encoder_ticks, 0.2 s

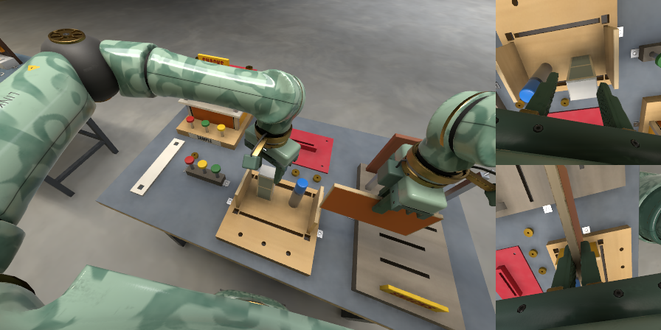R joints 98 57 -91 133 124 -109 31, 362 -218 226, 1 0 -100, -99 17 -1, 8. L joints 100 17 -99 104 120 -98 85, 421 18 196, 1 -1 -100, 54 84 0, 53. Torso joints 317. Base. Camera 146 14 585, 59 12 -80, 19 -98 0
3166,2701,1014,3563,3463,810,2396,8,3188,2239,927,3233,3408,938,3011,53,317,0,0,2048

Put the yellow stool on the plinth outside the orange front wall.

3198,2564,1000,3566,3479,827,2526,0,3167,2354,939,3299,3394,914,2849,53,317,0,0,2048
